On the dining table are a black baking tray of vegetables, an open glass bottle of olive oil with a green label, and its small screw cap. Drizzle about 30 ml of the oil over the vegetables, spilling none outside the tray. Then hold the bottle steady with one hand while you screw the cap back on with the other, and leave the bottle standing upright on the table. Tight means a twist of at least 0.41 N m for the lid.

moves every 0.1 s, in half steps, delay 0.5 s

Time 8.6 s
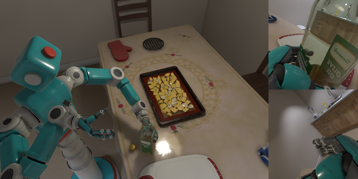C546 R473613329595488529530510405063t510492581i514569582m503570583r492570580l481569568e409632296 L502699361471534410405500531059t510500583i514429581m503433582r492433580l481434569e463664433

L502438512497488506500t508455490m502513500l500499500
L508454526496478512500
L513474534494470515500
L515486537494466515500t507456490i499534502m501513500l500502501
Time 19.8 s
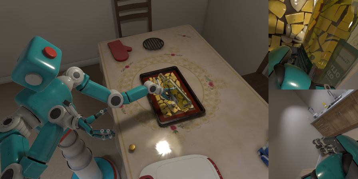C546 R473613329595488529530510405063t510492581i514569582m503570583r492570580l481569568e409632296 L545698432599499514499400501058t510499583i513430581m502433583r491432581l482432568e462675406

hold
L494494497
L495494495
L497494493498500500500
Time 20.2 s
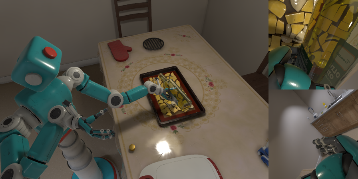C546 R473613329595488529530510405063t510492581i514569582m503570583r492570580l481569568e409632296 L545698432599499514499400501058t510499583i513430581m502433583r491432581l482432568e462675406

L497494491
L498494490
L498494488
L500494484
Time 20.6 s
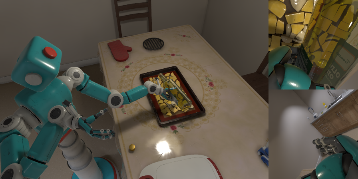C546 R473613329595488529530510405063t510492581i514569582m503570583r492570580l481569568e409632296 L545698432599499514499400501058t510499583i513430581m502433583r491432581l482432568e462675405

L500496484
L501496482
L499496480
L499494480
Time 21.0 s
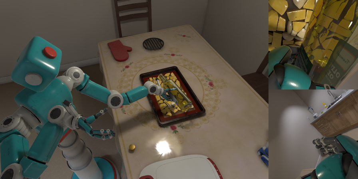C546 R473613329595488529530510405063t510492581i514569582m503570583r492570580l481569568e409632296 L545698430599500514499400502058t510499583i513430581m502433583r491432581l482432568e462675404

L499494480
L501496480
L501496480
L499494480
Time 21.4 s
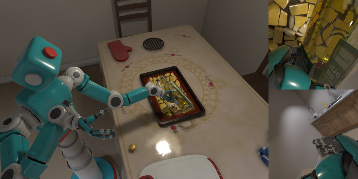C546 R473613329595488529530510405063t510492581i514569582m503570583r492570580l481569568e409632296 L546698426599500514499400502058t510499583i513430581m502433583r491432581l482432568e462674402

L499494480
L499496482
L498496484
L498494486
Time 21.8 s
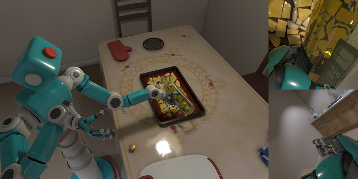C546 R473613329595488529530510405063t510492581i514569582m503570583r492570580l481569568e409632296 L547698422599500514499400502058t510499583i513430581m502433583r491432581l482432568e463673400

L498494486
L498496488
L497496491
L497502495506500501500
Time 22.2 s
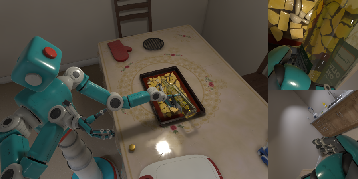C546 R473613329595488529530510405063t510492581i514569582m503570583r492570580l481569568e409632296 L548698418599500514499400502058t510499583i513430581m502433583r491432581l482432568e463672398

L494506497510500503500
L494504499510500503500
L494500499508500503500e508486499
L494498499e509486497
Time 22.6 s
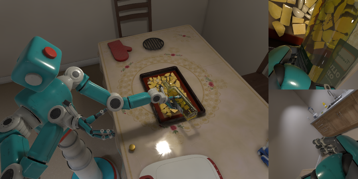C546 R473613329595488529530510405063t510492581i514569582m503570583r492570580l481569568e409632296 L549698416599500514499400502058t510499583i513430581m502433583r491432581l482432568e464671398

hold
hold
hold
hold
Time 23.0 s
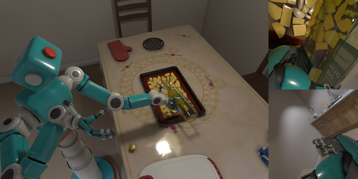C546 R473613329595488529530510405063t510492581i514569582m503570583r492570580l481569568e409632296 L549700415599501514502400496058t510499583i513430581m502433583r491432581l482432568e464670398

hold
L492494501
hold
hold
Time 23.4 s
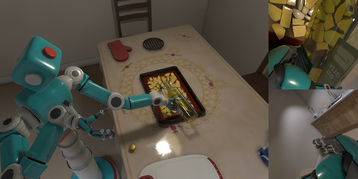C546 R473613329595488529530510405063t510492581i514569582m503570583r492570580l481569568e409632296 L549700415599501514502400496058t510499583i513430581m502433583r491432581l482432568e465670397

hold
hold
hold
hold
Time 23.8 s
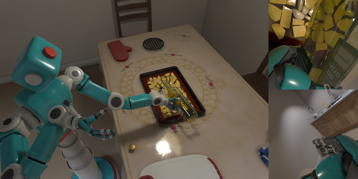C546 R473613329595488529530510405063t510492581i514569582m503570583r492570580l481569568e409632296 L549700415599501514502400496058t510499583i513430581m502433583r491432581l482432568e464670397

hold
hold
hold
hold
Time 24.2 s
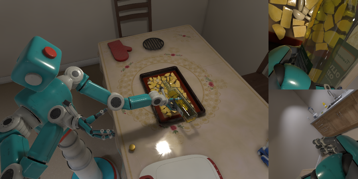C546 R473613329595488529530510405063t510492581i514569582m503570583r492570580l481569568e409632296 L549700415599501514502400496058t510499583i513430581m502433583r491432581l482432568e464670397

hold
hold
hold
hold
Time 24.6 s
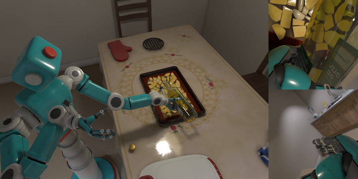C546 R473613329595488529530510405063t510492581i514569582m503570583r492570580l481569568e409632296 L549700415599501514502400496058t510499583i513430581m502433583r491432581l482432568e464670397

hold
hold
hold
hold
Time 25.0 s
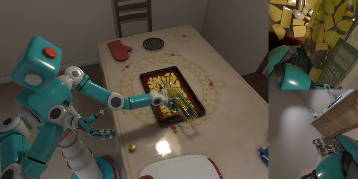C546 R473613329595488529530510405063t510492581i514569582m503570583r492570580l481569568e409632296 L549700415599501514502400496058t510499583i513430581m502433583r491432581l482432568e464670397

hold
hold
hold
hold
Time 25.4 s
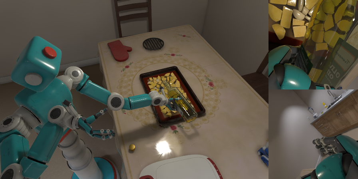C546 R473613329595488529530510405063t510492581i514569582m503570583r492570580l481569568e409632296 L549700415599501514502400496058t510499583i513430581m502433583r491432581l482432568e464670397

hold
hold
hold
hold
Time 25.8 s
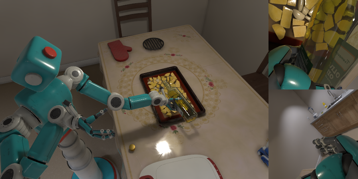C546 R473613329595488529530510405063t510492581i514569582m503570583r492570580l481569568e409632296 L549700415599501514502400496058t510499583i513430581m502433583r491432581l482432568e464670397

hold
hold
hold
hold
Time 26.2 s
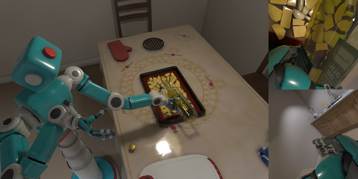C546 R473613329595488529530510405063t510492581i514569582m503570583r492570580l481569568e409632296 L549700415599501514502400496058t510499583i513430581m502433583r491432581l482432568e464670397

hold
hold
hold
hold
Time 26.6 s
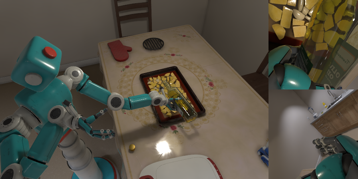C546 R473613329595488529530510405063t510492581i514569582m503570583r492570580l481569568e409632296 L549700415599501514502400496058t510499583i513430581m502433583r491432581l482432568e464670397

hold
hold
hold
hold
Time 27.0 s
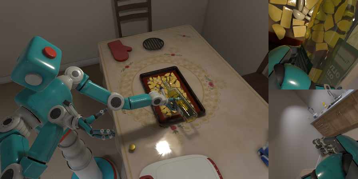C546 R473613329595488529530510405063t510492581i514569582m503570583r492570580l481569568e409632296 L549700415599501514502400496058t510499583i513430581m502433583r491432581l482432568e464670397

hold
hold
hold
hold
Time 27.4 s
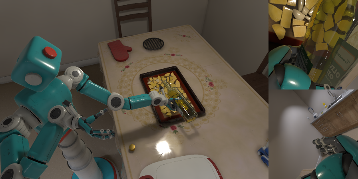C546 R473613329595488529530510405063t510492581i514569582m503570583r492570580l481569568e409632296 L549700415599501514502400496058t510499583i513430581m502433583r491432581l482432568e464670397

hold
hold
hold
hold
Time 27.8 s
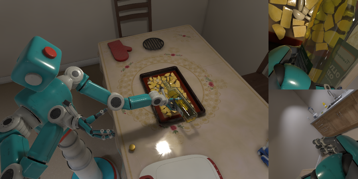C546 R473613329595488529530510405063t510492581i514569582m503570583r492570580l481569568e409632296 L549700415599501514502400496058t510499583i513430581m502433583r491432581l482432568e464670397

hold
hold
hold
hold
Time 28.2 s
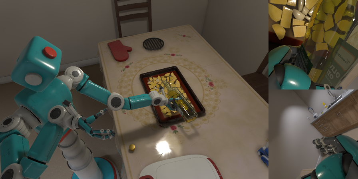C546 R473613329595488529530510405063t510492581i514569582m503570583r492570580l481569568e409632296 L549700415599501514502400496058t510499583i513430581m502433583r491432581l482432568e464670397

hold
hold
hold
hold
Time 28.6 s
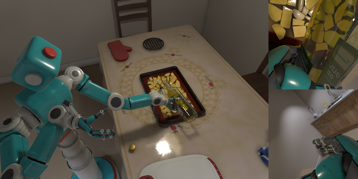C546 R473613329595488529530510405063t510492581i514569582m503570583r492570580l481569568e409632296 L549700415599501514502400496058t510499583i513430581m502433583r491432581l482432568e464670397

hold
hold
hold
hold
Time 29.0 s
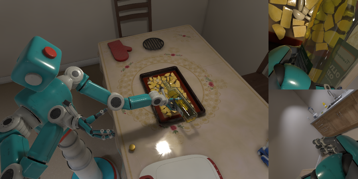C546 R473613329595488529530510405063t510492581i514569582m503570583r492570580l481569568e409632296 L549700415599501514502400496058t510499583i513430581m502433583r491432581l482432568e464670397

hold
hold
hold
hold
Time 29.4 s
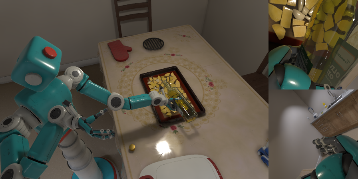C546 R473613329595488529530510405063t510492581i514569582m503570583r492570580l481569568e409632296 L549700415599501514502400496058t510499583i513430581m502433583r491432581l482432568e464670397

hold
hold
hold
hold
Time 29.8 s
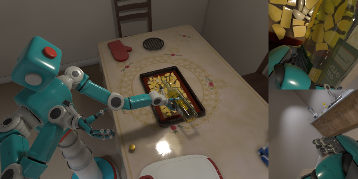C546 R473613329595488529530510405063t510492581i514569582m503570583r492570580l481569568e409632296 L549700415599501514502400496058t510499583i513430581m502433583r491432581l482432568e464670397

hold
hold
hold
hold
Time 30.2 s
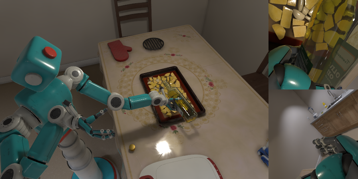C546 R473613329595488529530510405063t510492581i514569582m503570583r492570580l481569568e409632296 L549700415599501514502400496058t510499583i513430581m502433583r491432581l482432568e464670397

hold
hold
hold
hold
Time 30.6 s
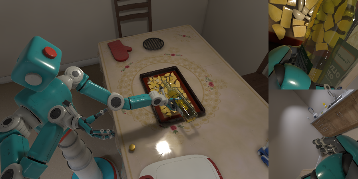C546 R473613329595488529530510405063t510492581i514569582m503570583r492570580l481569568e409632296 L549700415599501514502400496058t510499583i513430581m502433583r491432581l482432568e464670397

hold
hold
hold
hold
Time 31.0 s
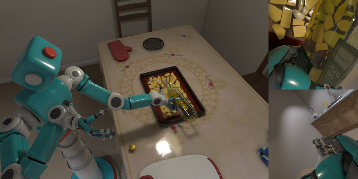C546 R473613329595488529530510405063t510492581i514569582m503570583r492570580l481569568e409632296 L549700415599501514502400496058t510499583i513430581m502433583r491432581l482432568e464670397

hold
hold
hold
hold
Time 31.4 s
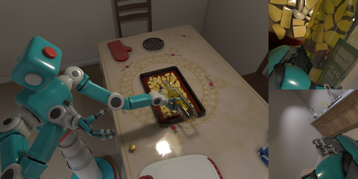C546 R473613329595488529530510405063t510492581i514569582m503570583r492570580l481569568e409632296 L549700415599501514502400496058t510499583i513430581m502433583r491432581l482432568e464670397

hold
hold
hold
hold
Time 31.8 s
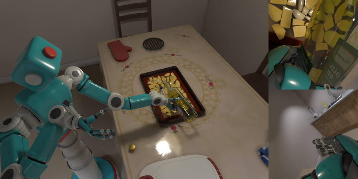C546 R473613329595488529530510405063t510492581i514569582m503570583r492570580l481569568e409632296 L549700415599501514502400496058t510499583i513430581m502433583r491432581l482432568e464670397

hold
hold
hold
hold
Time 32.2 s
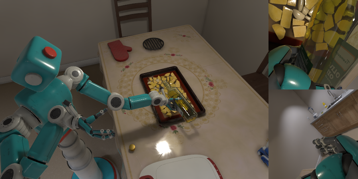C546 R473613329595488529530510405063t510492581i514569582m503570583r492570580l481569568e409632296 L549700415599501514502400496058t510499583i513430581m502433583r491432581l482432568e464670397

hold
hold
hold
hold
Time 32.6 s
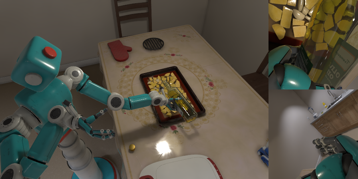C546 R473613329595488529530510405063t510492581i514569582m503570583r492570580l481569568e409632296 L549700415599501514502400496058t510499583i513430581m502433583r491432581l482432568e464670397

hold
hold
hold
hold
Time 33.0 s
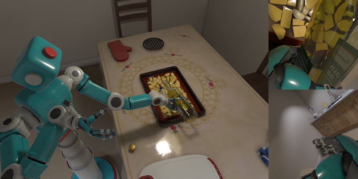C546 R473613329595488529530510405063t510492581i514569582m503570583r492570580l481569568e409632296 L549700415599501514502400496058t510499583i513430581m502433583r491432581l482432568e464670397

hold
hold
hold
hold
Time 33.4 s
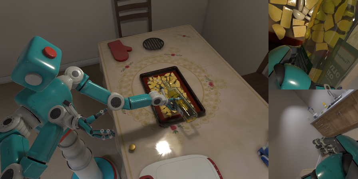C546 R473613329595488529530510405063t510492581i514569582m503570583r492570580l481569568e409632296 L549700415599501514502400496058t510499583i513430581m502433583r491432581l482432568e464670397

hold
hold
hold
hold
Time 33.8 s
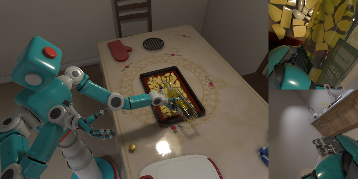C546 R473613329595488529530510405063t510492581i514569582m503570583r492570580l481569568e409632296 L549700415599501514502400496058t510499583i513430581m502433583r491432581l482432568e464670397

hold
hold
hold
hold
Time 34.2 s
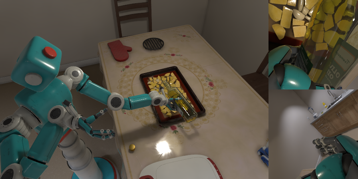C546 R473613329595488529530510405063t510492581i514569582m503570583r492570580l481569568e409632296 L549700415599501514502400496058t510499583i513430581m502433583r491432581l482432568e464670397

hold
hold
hold
hold
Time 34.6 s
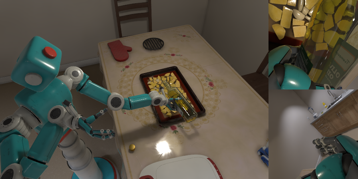C546 R473613329595488529530510405063t510492581i514569582m503570583r492570580l481569568e409632296 L549700415599501514502400496058t510499583i513430581m502433583r491432581l482432568e464670397

hold
hold
hold
hold
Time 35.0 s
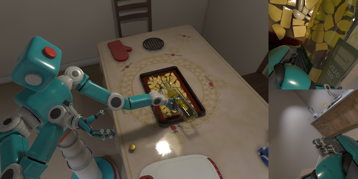C546 R473613329595488529530510405063t510492581i514569582m503570583r492570580l481569568e409632296 L549700415599501514502400496058t510499583i513430581m502433583r491432581l482432568e464670397

hold
hold
hold
hold
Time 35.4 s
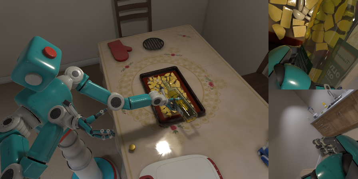C546 R473613329595488529530510405063t510492581i514569582m503570583r492570580l481569568e409632296 L549700415599501514502400496058t510499583i513430581m502433583r491432581l482432568e464670397

hold
hold
hold
hold
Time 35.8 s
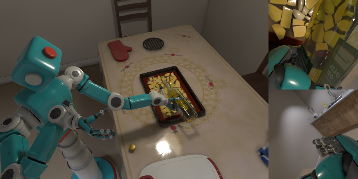C546 R473613329595488529530510405063t510492581i514569582m503570583r492570580l481569568e409632296 L549700415599501514502400496058t510499583i513430581m502433583r491432581l482432568e464670397

L494494501498500500500
hold
L494490501496500497500
L492486499495500495500
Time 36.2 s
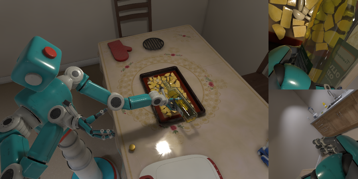C546 R473613329595488529530510405063t510492581i514569582m503570583r492570580l481569568e409632296 L549700415599501514502400496058t510499583i513430581m502433583r491432581l482432568e464670397

L492486499492500497500
L494486499492500497500
L496486499
L494488499496500497500
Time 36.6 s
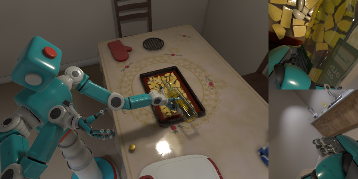C546 R473613329595488529530510405063t510492581i514569582m503570583r492570580l481569568e409632296 L549700415599501514502400497058t510499583i513430581m502433583r491432581l482432568e464670397

hold
hold
hold
hold
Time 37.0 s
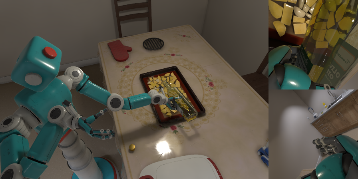C546 R473613329595488529530510405063t510492581i514569582m503570583r492570580l481569568e409632296 L549698415599500514500400501058t510499583i513430581m502433583r491432581l482432568e464670396

hold
hold
hold
hold
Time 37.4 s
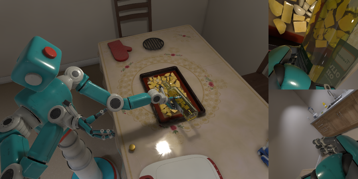C546 R473613329595488529530510405063t510492581i514569582m503570583r492570580l481569568e409632296 L549697415599499514499400503058t510499583i513430581m502433583r491432581l482432568e464671396

hold
hold
hold
hold
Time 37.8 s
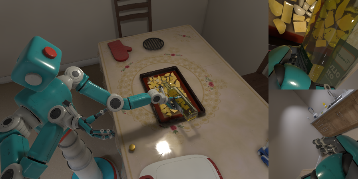C546 R473613329595488529530510405063t510492581i514569582m503570583r492570580l481569568e409632296 L549697415599499514499400503058t510499583i513430581m502433583r491432581l482432568e464671396

L496496497
L497496493
L497494491
L496494489
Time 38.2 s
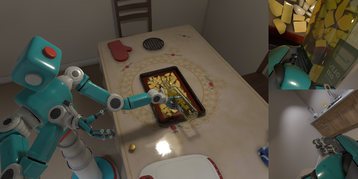C546 R473613329595488529530510405063t510492581i514569582m503570583r492570580l481569568e409632296 L549697415599499514499400503058t510499583i513430581m502433583r491432581l482432568e464671396

L495496491502500500500
L495504493506500503500
L495510495510500503500
L494508497510500503500
